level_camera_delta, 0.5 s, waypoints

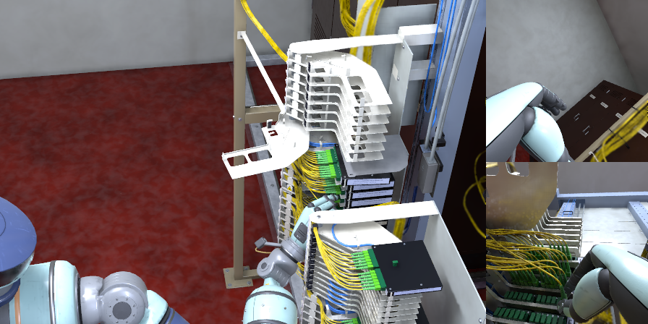R 227 1323 1398, 72 2 70, 13 -99 -10, 0, tips 14 37 124, 16 56 125, 7 45 62, -10 43 56. L -632 1139 1426, 93 -5 36, 36 20 -91, 96, tips 15 12 123, 21 -106 124, 4 -106 125, -13 -107 122. Camera 2306, 1 65 76, 100 -1 0

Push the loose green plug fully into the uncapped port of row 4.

R499499501500500500501t502509497i501492497m500500500r500500500 L500500500
